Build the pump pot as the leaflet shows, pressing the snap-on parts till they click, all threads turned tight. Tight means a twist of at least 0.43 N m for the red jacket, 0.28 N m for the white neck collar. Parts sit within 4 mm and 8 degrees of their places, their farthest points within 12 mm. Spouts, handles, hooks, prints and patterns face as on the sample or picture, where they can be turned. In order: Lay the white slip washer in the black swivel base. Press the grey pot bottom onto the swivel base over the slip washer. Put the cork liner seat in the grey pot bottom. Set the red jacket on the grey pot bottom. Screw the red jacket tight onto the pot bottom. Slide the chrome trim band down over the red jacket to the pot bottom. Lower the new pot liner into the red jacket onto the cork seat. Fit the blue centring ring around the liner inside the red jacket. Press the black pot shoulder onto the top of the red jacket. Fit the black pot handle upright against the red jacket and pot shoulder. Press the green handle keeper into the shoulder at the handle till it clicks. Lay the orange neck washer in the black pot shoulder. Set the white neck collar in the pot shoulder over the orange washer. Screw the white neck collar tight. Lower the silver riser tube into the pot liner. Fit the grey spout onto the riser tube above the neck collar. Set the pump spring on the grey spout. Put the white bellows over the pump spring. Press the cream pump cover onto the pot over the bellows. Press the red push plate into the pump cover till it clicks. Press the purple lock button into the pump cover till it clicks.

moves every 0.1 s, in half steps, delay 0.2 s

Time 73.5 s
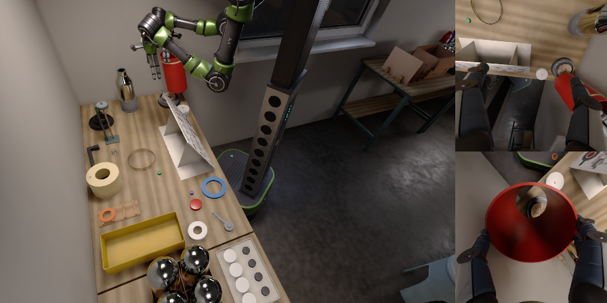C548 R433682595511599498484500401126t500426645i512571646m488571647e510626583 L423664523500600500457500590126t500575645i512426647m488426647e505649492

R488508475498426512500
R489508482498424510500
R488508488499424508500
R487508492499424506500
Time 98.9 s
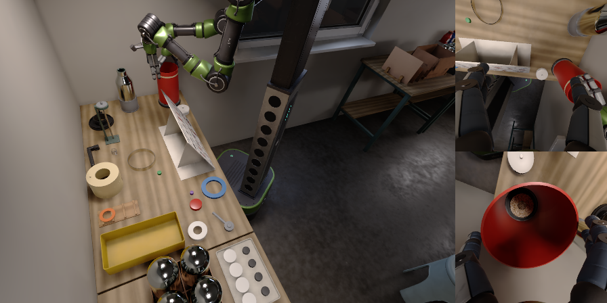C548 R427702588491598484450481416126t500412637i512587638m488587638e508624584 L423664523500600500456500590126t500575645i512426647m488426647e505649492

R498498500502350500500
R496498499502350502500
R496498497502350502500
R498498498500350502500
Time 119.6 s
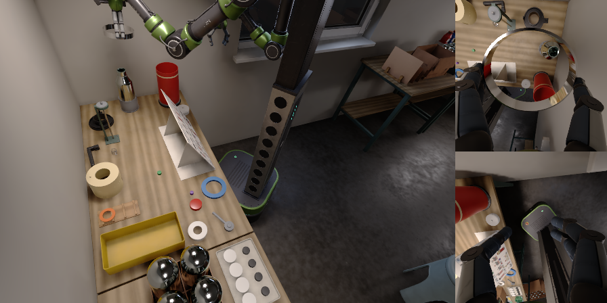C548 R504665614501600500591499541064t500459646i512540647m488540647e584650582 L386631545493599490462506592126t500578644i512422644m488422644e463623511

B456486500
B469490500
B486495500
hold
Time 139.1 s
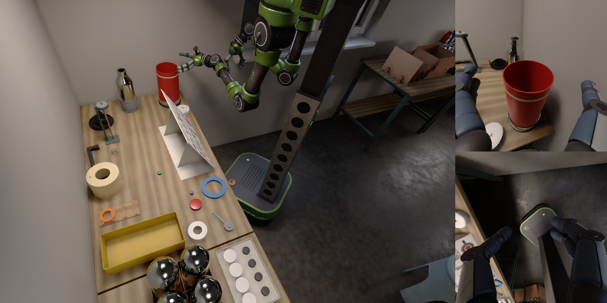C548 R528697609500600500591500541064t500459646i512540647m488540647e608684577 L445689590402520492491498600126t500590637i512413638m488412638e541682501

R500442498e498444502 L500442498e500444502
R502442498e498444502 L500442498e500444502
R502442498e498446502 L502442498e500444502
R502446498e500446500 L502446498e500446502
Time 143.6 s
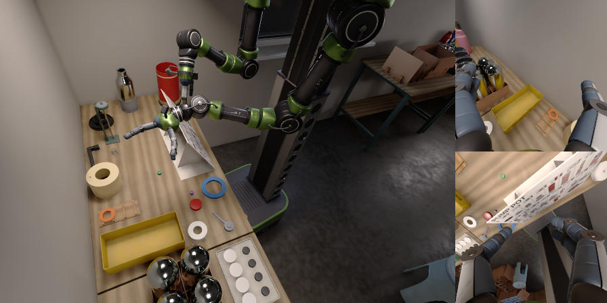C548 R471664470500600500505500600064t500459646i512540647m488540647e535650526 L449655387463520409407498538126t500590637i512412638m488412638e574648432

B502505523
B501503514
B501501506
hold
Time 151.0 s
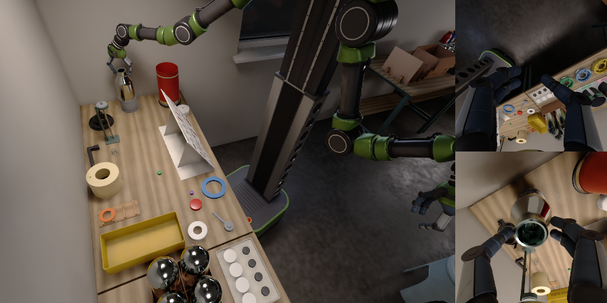C548 R368697563500600500600500507059t500462646i512538647m488538647e464620537 L657648332500600500474500403032t500525645i512476646m488476646e620644404

Rt500505500i500495500m500495500
Rt500505500i500495500m500495500
Rt500505500i500495500m500495500
Rt500500499i500499500m500495500
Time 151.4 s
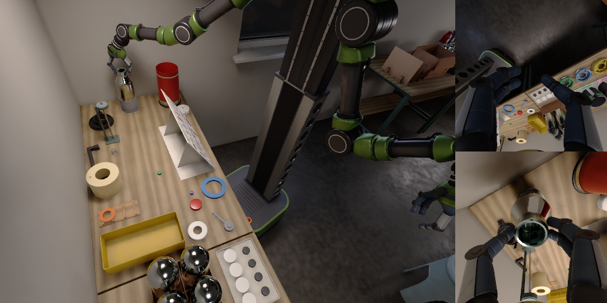C548 R368697563500600500600500507048t500467646i512532647m488532647e465620537 L657648332500600500474500403032t500525645i512476646m488476646e620644404

Rt500508498i500494499m500494499
Rt500517495i500488497m500489497
Rt500524492i500483495m500484495
R502494500t500522493i500483495
R502480500t500522493i500482495m500483495
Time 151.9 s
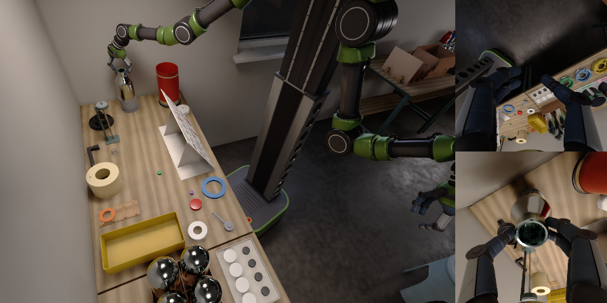C548 R368697563500600500600500507043t500470645i512530647m488529647e465620537 L657648332500600500474500403032t500525645i512476646m488476646e620644404

R502462500
R500448500
R502438500
R502430500
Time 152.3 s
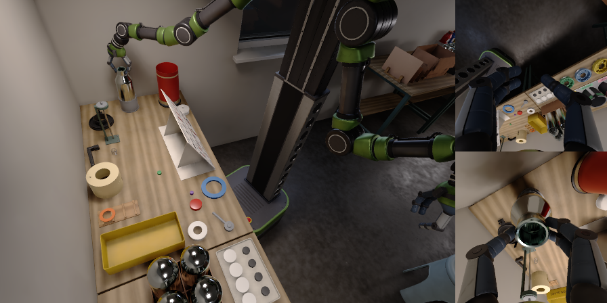C548 R368695563500600500600500507042t500470645i512530647m488529647e465621537 L656648332500600500474500403032t500525645i512476646m488476646e620644404

R502422502
R502410502
R506398501
R520388499502504500500
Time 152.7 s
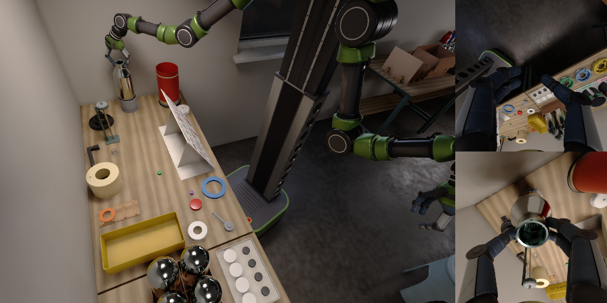C548 R368683563500600500600500507042t500471645i512530647m488529647e467622536 L657648332500600500474500403032t500525645i512476646m488476646e620644404

R538386500502508500500
R560384508500512500500
R576382520500512500500
R585382532500512500500
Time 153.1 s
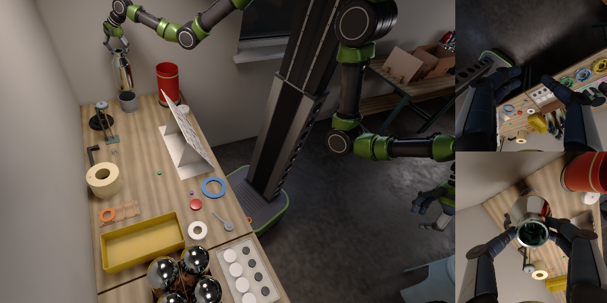C548 R371666563500600501600500505042t500471645i512530647m488529647e469624536 L656648332500600500474500403032t500525645i512476646m488476646e620644405

R590384540500512498500
R593388545500514498500
R595394547498514498500
R602402552500514500500
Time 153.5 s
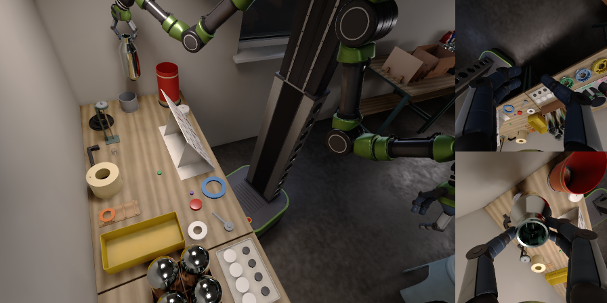C548 R384647567499600501600501498042t500471645i512530647m488529647e474628537 L657648332500600500474500403032t500525645i512476646m488476646e620644405

R609412555500514500500
R619432557500514498500
R625454558500514498500
R625480556500514498500
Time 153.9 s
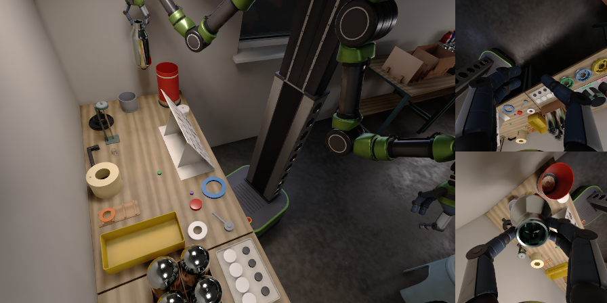C548 R400632576499600501599501490042t500471645i512530647m488529647e478629542 L656648332500600500474500403032t500525645i512476646m488476646e620644404

R616500551500514498500
R594516541500512498500
R570522531500510498500
R541518517
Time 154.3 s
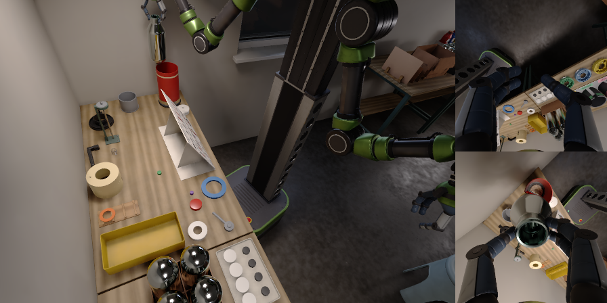C548 R420629584499600500598501482042t500471645i512530647m488529647e486633545 L657648332500600500474500403032t500525645i512476646m488476646e620644404

R522510508
hold
hold
hold
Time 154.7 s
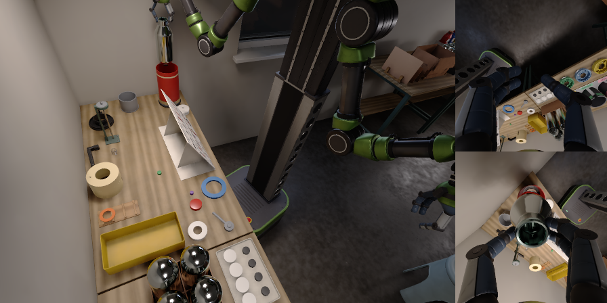C548 R426632587500600500598500478042t500471645i512530647m488529647e492636545 L657648332500600500474500403032t500525645i512476646m488476646e620644404

R507520503
R509544505t500521494i500481495m500482495
R509574505
R506592501
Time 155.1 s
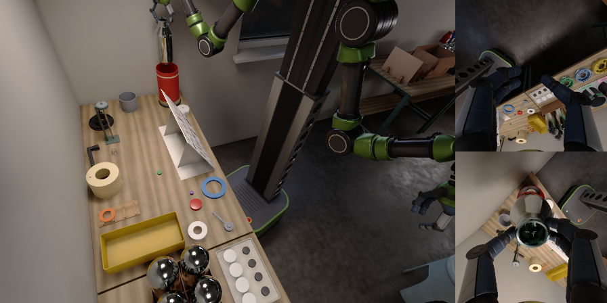C548 R427634588500600500598500478042t500471645i512530647m488529647e492637545 L657648332500600500474500403032t500525645i512476646m488476646e620644404

R504606499
R504610499
R502612500
R502612500
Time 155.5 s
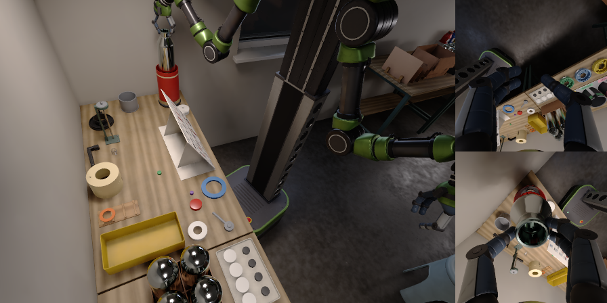C548 R427647588500600500598500478042t500470645i512530647m488529647e499641540 L657648332500600500474500403032t500525645i512476646m488476646e620644404

R502612502
R502610500
R502608500
R502602500
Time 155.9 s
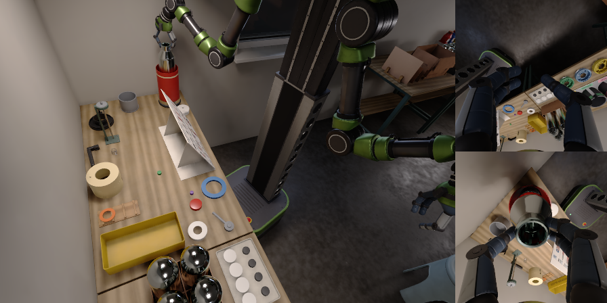C548 R427665588500600500598500478042t500470645i512530647m488529647e506645535 L657648332500600500474500403032t500525645i512476646m488476646e620644404

R502586502
R502568502
R502542502
hold
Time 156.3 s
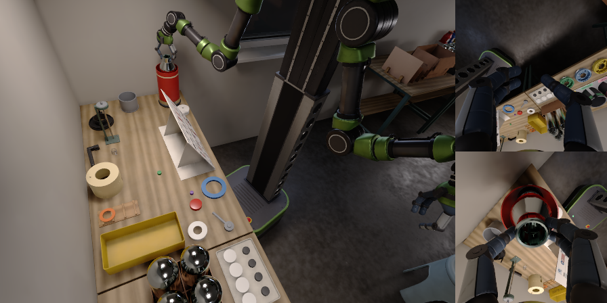C548 R427683588500600500598500478042t500470645i512530647m488529647e510646531 L657648332500600500474500403032t500525645i512476646m488476646e620644404

R502504500
hold
hold
hold
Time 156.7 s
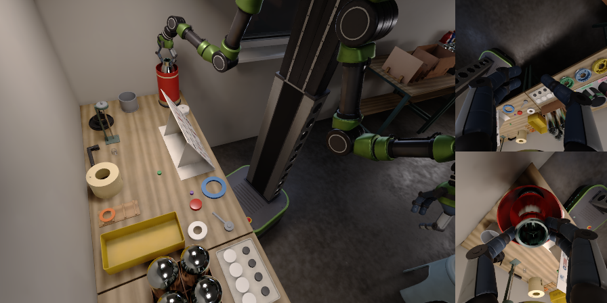C548 R428689588500600500598500478042t500470645i512530647m488529647e511647530 L657648332500600500474500403032t500525645i512476646m488476646e620644404

R502500500
R502504500
R502508498
R502510498
R502512500
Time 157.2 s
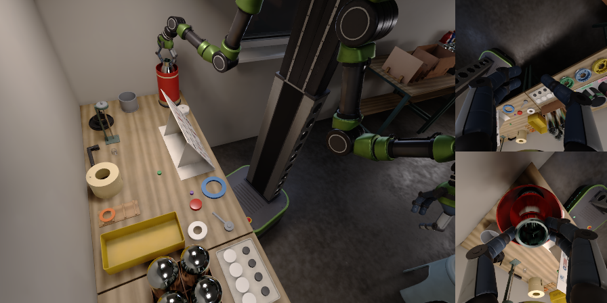C548 R428689588500600500598500478042t500470645i512530647m488529647e511647530 L657648332500600500474500403032t500525645i512476646m488476646e620644404

R502512500
R502512502
hold
hold
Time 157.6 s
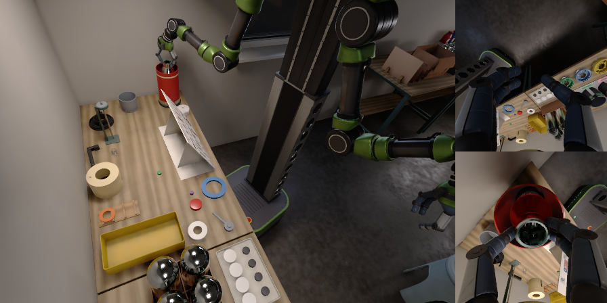C548 R428691588500600500598500478042t500470645i512530647m488529647e511647530 L657648332500600500474500403032t500525645i512476646m488476646e620644404

hold
R500498500
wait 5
R500500502
hold
hold
hold
R500500500t500510498i500490498m500491498
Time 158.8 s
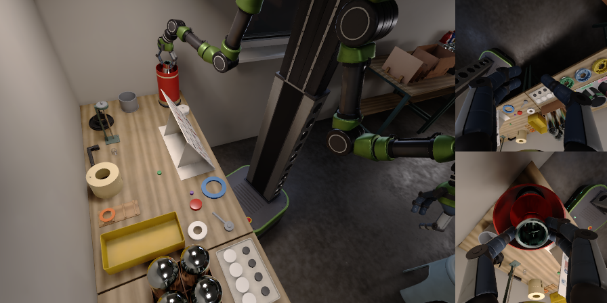C548 R427692588500600500598500478042t500470645i512530647m488529647e511647530 L657648332500600500474500403032t500525645i512476646m488476646e620644404

Rt500500501i500499500m500499500
Rt500499500i500502500m500502500
R502498500t500498500i500503500m500503500
R502484500t500497499i500504500m500504500
R502468502t500495500i500505500m500505500
R500454502i500503500
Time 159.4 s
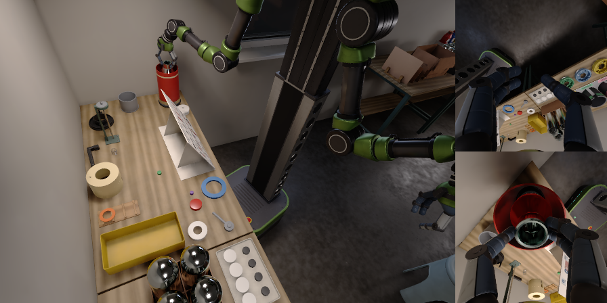C548 R427692588500600500598500478046t500468645i512532647m488531647e511647530 L657648332500600500474500403032t500525645i512476646m488476646e620644404

R500448502
R500452502
R500458502
R502474502
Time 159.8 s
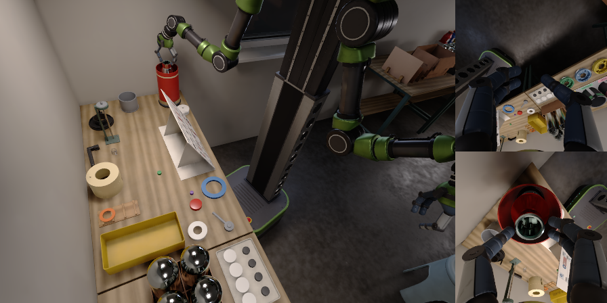C548 R427686588500600500598500478055t500463645i512536647m488535647e510646530 L657648332500600500474500403032t500525645i512476646m488476646e620644404

hold
hold
R500498500
hold
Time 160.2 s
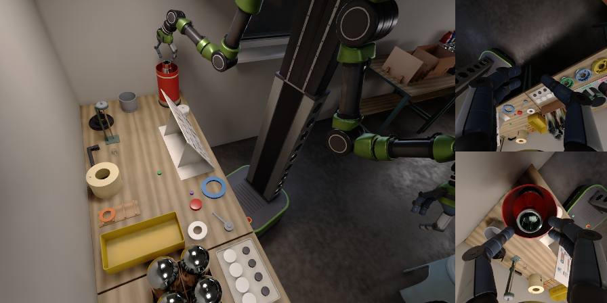C548 R427681588500600500598500478055t500463645i512536647m488536647e510646531 L657648332500600500474500403032t500525645i512476646m488476646e620644404

hold
R493502469500492498500t500491500i500509500m500508500
R485504436498486498500t500483500i500517500m500517500
R479506398497478496500t500476500i500524500m500524500
R475506376497474496500t500473500i500527500m500527500
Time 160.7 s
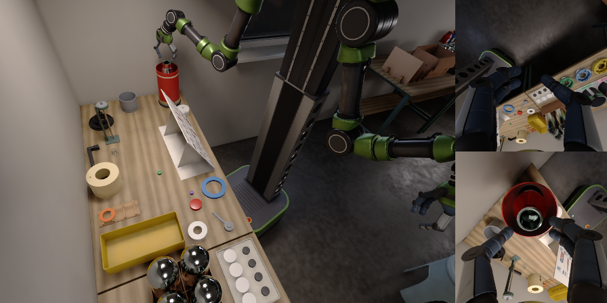C548 R427681587500600500598500479058t500462645i512537647m488537647e510646531 L657648332500600500474500403032t500525645i512476646m488476646e620644404

R475508364497470494500t500475499i500525498m500525498
R474508358497468496500t500480498i500520497m500520497
R476508358497468496500
R476506358497468496500t500495498
